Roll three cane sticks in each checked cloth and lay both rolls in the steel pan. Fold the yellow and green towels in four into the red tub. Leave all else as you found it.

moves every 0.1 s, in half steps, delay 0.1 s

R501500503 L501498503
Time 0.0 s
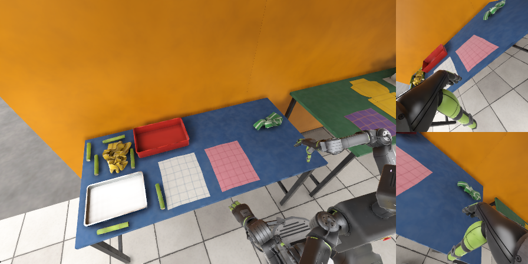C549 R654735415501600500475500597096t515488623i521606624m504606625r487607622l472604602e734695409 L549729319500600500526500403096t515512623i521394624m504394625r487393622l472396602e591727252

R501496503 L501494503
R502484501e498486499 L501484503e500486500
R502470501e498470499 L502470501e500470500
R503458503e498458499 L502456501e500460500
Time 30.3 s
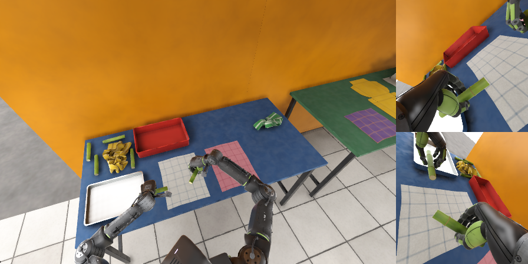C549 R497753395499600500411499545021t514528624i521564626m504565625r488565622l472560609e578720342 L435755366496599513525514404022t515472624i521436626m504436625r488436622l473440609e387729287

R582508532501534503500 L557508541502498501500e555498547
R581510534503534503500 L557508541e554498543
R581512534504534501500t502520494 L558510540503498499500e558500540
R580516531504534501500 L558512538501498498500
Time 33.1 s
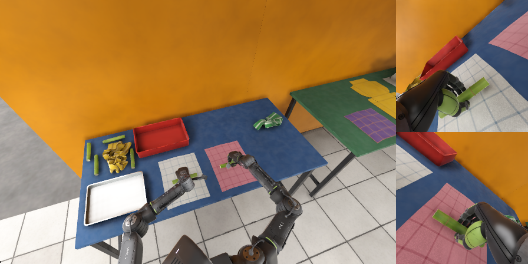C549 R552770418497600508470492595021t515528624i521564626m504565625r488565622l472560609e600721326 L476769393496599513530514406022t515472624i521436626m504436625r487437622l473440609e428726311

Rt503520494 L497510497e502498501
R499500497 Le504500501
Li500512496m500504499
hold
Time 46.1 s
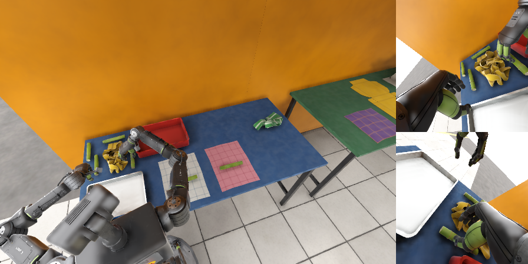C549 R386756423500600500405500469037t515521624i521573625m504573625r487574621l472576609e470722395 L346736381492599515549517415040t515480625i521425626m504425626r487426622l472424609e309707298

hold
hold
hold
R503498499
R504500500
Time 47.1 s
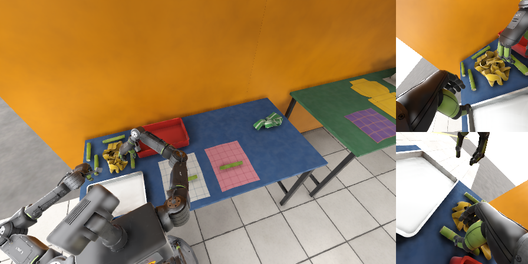C549 R386757423500600500405500469037t515521624i521573625m504573625r487574621l472576609e470722395 L346736381492599515549517415040t515480625i521425626m504425626r487426622l472424609e309707298

R502534505501502498500t500503500i500499500m500499500
R502532505t501509498i500495499m500497499
R502532505502502501500t500501500i500500501m500499500
R503530503502502501500t500497501
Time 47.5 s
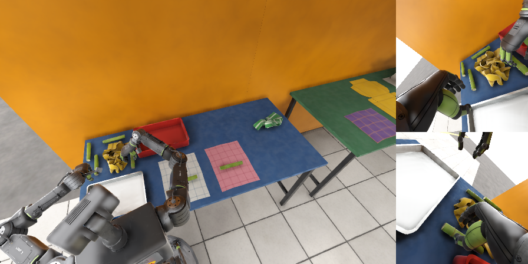C549 R387764424501600500405500470030t515526624i521571625m504572625r488572621l472574609e470725394 L346736381492599515549517415040t515480625i521425626m504425626r487426622l472424609e309707298

R504518501i500502501m500501501
hold
hold
R501498498
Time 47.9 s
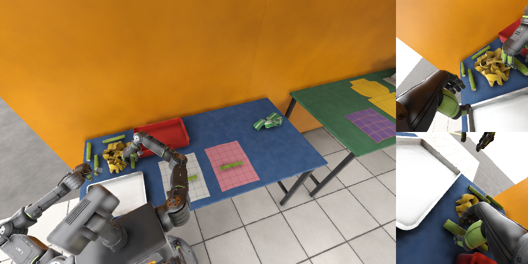C549 R387768425500600501404500470033t515523624i521571626m504572625r488572621l472574609e470727393 L346736381492599515549517415040t515480625i521425626m504425626r487426622l472424609e309707298

hold
R501502498
R501508498
R501510498
R503508499
R503508499
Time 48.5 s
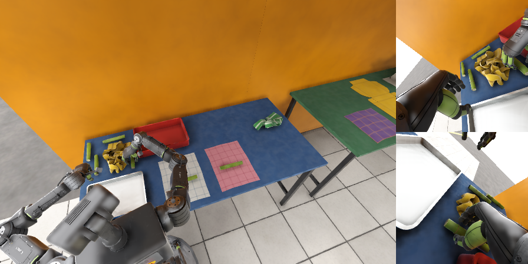C549 R387770425500600500404500470033t515523624i521571626m504572625r488572621l472574609e470728393 L346736381492599515549517415040t515480625i521425626m504425626r487426622l472424609e309707298

R501508498
R501508498
R501510498
R501510496
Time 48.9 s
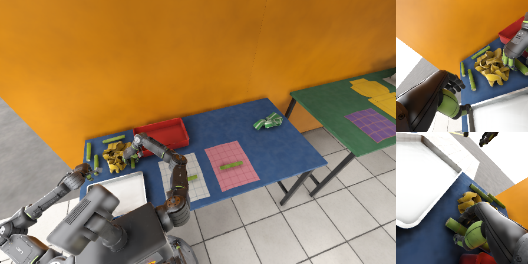C549 R387773425500600501404500470033t515523624i521571626m504571625r488572621l472574609e470729392 L346736381492599515549517415040t515480625i521425626m504425626r487426622l472424609e309707298

R501508496
hold
R501500498
hold
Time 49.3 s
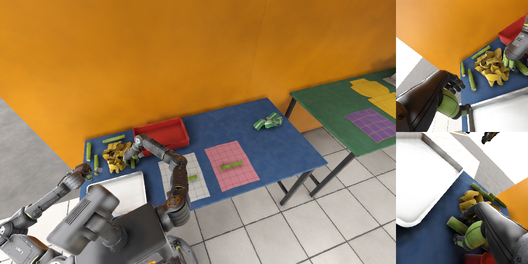C549 R387775425500600501404500470033t515523624i521571626m504571625r488572621l472574609e470730392 L346736381492599515549517415040t515480625i521425626m504425626r487426622l472424609e309707298

hold
Rt500506500i500493500m500494500r500495500l500494500
Rt500512500i500488500m500488500r500488500l500488500
Rt500509500i500491500m500491500r500491500l500490500
Rt500509497i500496498m500499498r500495500l501495500
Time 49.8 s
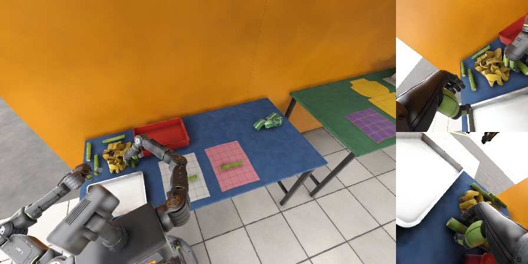C549 R387774425500600501404500470023t515526626i521564627m504565626r487564622l472564609e470730392 L346736381492599515549517415040t515480625i521425626m504425626r487426622l472424609e309707298

Rt502523492i500491496m500498497r500496499
Rt503534485i499485493m500495496r501495498
Rt503534486i499482494m500491497l500498500
hold
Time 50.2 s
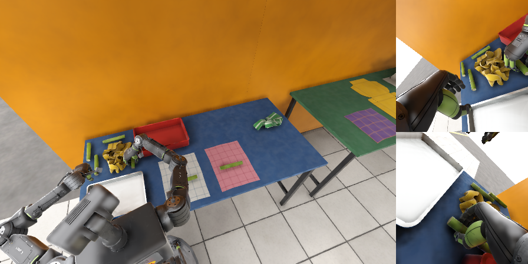C549 R387775425500600501404500470021t517530624i521566625m504566625r487564622l473564609e470730392 L346736381492599515549517415040t515480625i521425626m504425626r487426622l472424609e309707298

hold
hold
Ri500480493
hold
hold
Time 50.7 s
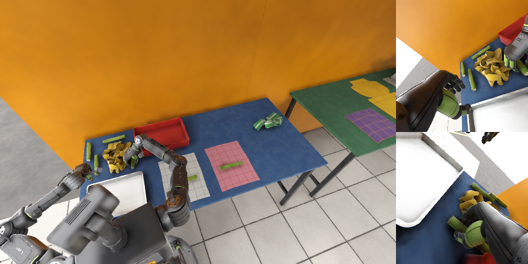C549 R387775425500600500404500470020t518531624i521566626m504565625r488564622l472562609e470730392 L346736381492599515549517415040t515480625i521425626m504425626r487426622l472424609e309707298

hold
R501488498
R501476498
R499464497
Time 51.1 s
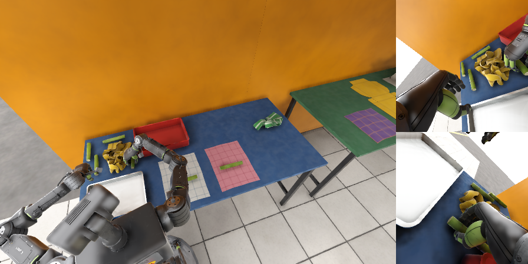C549 R387773425500600500404500470020t518531624i521566626m504565625r488564622l472562609e470729392 L346736381492599515549517415040t515480625i521425626m504425626r487426622l472424609e309707298

R499458497
R499452497
R502452494e501474509
R504454491
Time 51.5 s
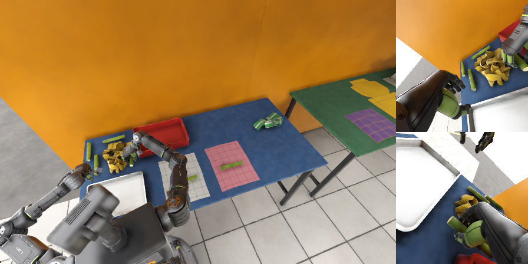C549 R387766425500600500404500471020t518531624i521566626m504565625r488564622l472562609e470726393 L346736381492599515549517415040t515480625i521425626m504425626r487426622l472424609e309707298

R504456489
R505462487
R505466487
R504474489
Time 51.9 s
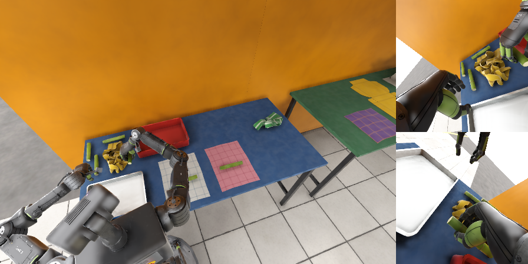C549 R387757423500600501404500470020t518531624i521566626m504565625r488564622l472562609e472722395 L346736381492599515549517415040t515480625i521425626m504425626r487426622l472424609e309707298

R503482493
R501490496
hold
R501496498
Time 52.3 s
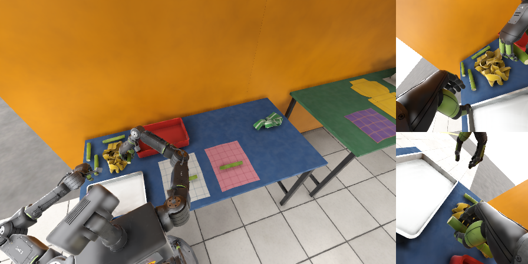C549 R388754421500600500404501471020t518531624i521566626m504565625r488564622l472562609e472721395 L346736381492599515549517415040t515480625i521425626m504425626r487426622l472424609e309707298

hold
R501494496
R511482494500504500500
R523466492500508500500
R537448489500514500500
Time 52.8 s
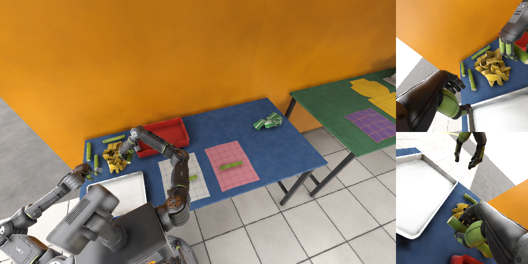C549 R388752421500600500404501472020t518531624i521566626m504565625r488564622l472562609e473721395 L345736381492599515549517415040t515480625i521425626m504425626r487426622l472424609e309707298

R546440486499520502500
R543458489500526504500
R533482492502530507500
R524496492502530507500
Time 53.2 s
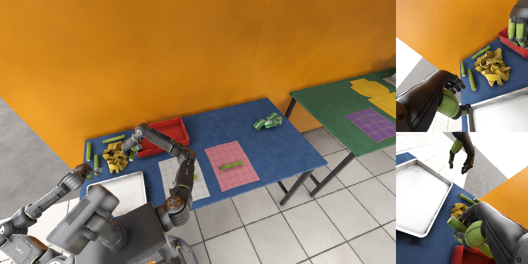C549 R397742418498600501401498489020t518531624i521566626m504565625r488564622l472562609e488719395 L346736380492599515549517415040t515480625i521425626m504425626r487426622l472424609e309707298

R522498493502532507500e549502491
R522498493502532507500e547500490
R520498493503530510500e546502488
R518498492503530510500e539504487
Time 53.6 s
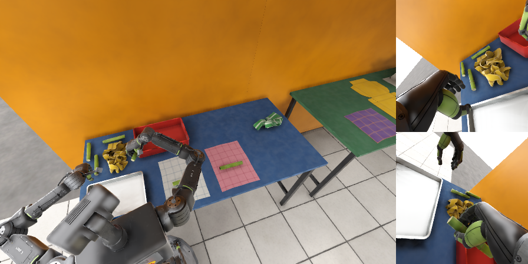C549 R402742417493600503401492513020t518531624i521566626m504565625r488564622l472562609e498720393 L346736381492599515549517415040t515480625i521425626m504425626r487426622l472424609e309707298

R518496492503532510500
R517498494503532508500
R517498496503532508500
R515498495501532509500
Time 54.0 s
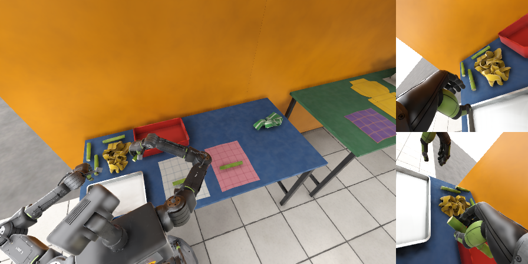C549 R405742416488599508406486532020t518531624i521566626m504565625r488564622l472562609e504720390 L346736381492599515549517415040t515480625i521425626m504425626r487426622l472424609e309707298

R515498495502532507500
R512498496503532508500
R510498495503530508500
R506498496502528507500
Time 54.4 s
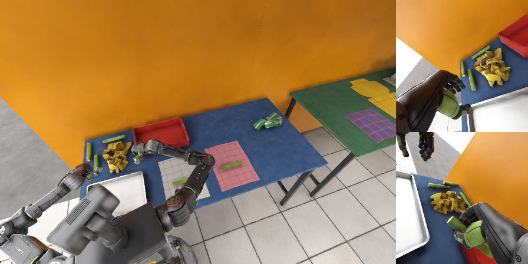C549 R408742416484598513418479554020t518531624i521566626m504565625r488564622l472562609e508721388 L346736381492599515549517415040t515480625i521425626m504425626r487426622l472424609e309707298

R505498498502524505500
R503496497502518505500
R501496496501512503500
hold
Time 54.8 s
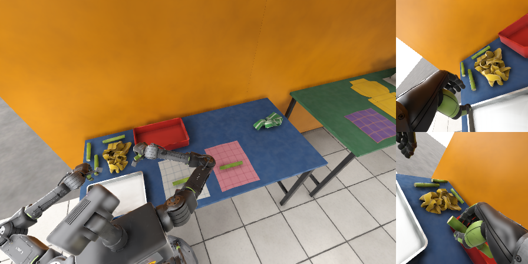C549 R409742416482597518430475567020t518531624i521566626m504565625r488564622l472562609e508723388 L346736381492599515549517415040t515480625i521425626m504425626r487426622l472424609e309707298

R501498498
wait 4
R499498497
hold
hold
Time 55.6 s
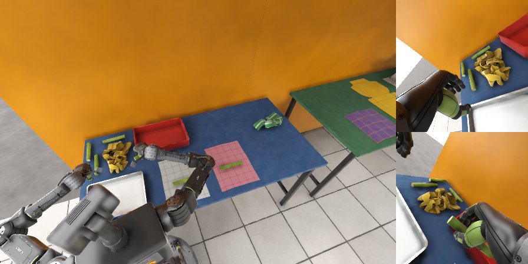C549 R409742416482597518432475569020t518531624i521566626m504565625r488564622l472562609e508724388 L346736381492599515549517415040t515480625i521425626m504425626r487426622l472424609e309707298

hold
B500500497
B500500489
B501499478
B502498466
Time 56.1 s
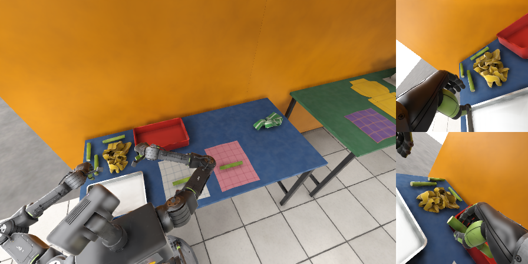C549 R413742417483597519434475571020t518531624i521566626m504565625r488564622l472562609e511724385 L349736383492599515547517413040t515480625i521425626m504425626r487426622l472424609e310707302

B502498454
B502497445
R501498496 B502497437
B502497431
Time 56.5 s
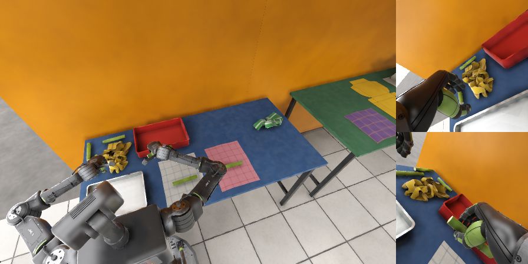C549 R432742420485597521444475579020t518531624i521566626m504565625r488564622l472562609e522724377 L364736395494599516534517408040t515480625i521425626m504425626r487426622l472424609e313707317

B503497426
B503496424
B503496422
B503496423
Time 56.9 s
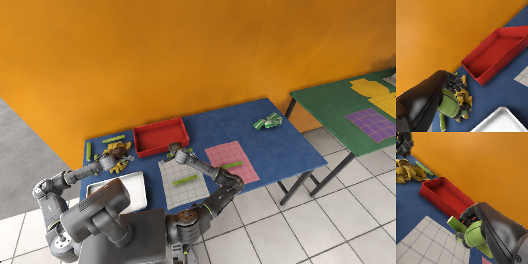C549 R464742418490597524463475590020t518531624i521566626m504565625r488564622l472562609e542724357 L392736410498599517513517402040t515480625i521425626m504425626r487426622l472424609e324707344

B503497427
B502497432
B502497438
B502497446
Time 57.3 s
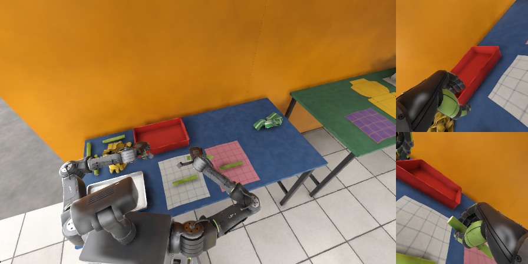C549 R493742410496597525484475595020t518531624i521566626m504565625r488564622l472562609e556724333 L421736418502599517491517402040t515480625i521425626m504425626r487426622l472424609e342707369

B502498456
B501499467
B501499478
B501499490
